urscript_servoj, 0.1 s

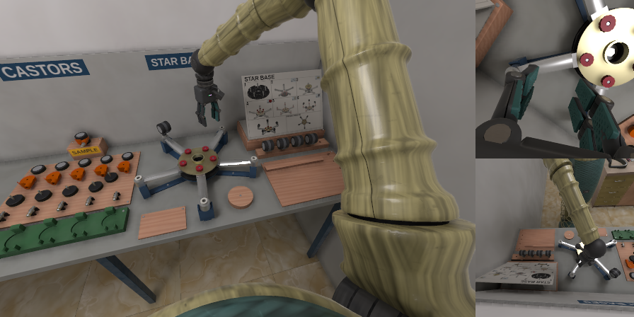R joints 135 16 20 83 -30 -58 4, 863 -222 195, 2 0 -100, -28 96 -1, 56. Torso joints 576. Base. Head -24 42. Camera 127 -34 624, 68 -30 -66, -40 -91 0
servoj([2.3571, 0.2719, 0.3411, 1.4548, -0.5167, -1.0058, 0.0695])
rq_move(127)
set_torso([0.576])
set_base([0.000, 0.000, 0.0000])
set_head([-0.4169, 0.7251])

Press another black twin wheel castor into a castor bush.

servoj([2.3989, 0.3267, 0.2887, 1.5228, -0.5339, -0.9730, 0.0770])
set_base([0.000, 0.000, 0.0004])
set_head([-0.4147, 0.7251])
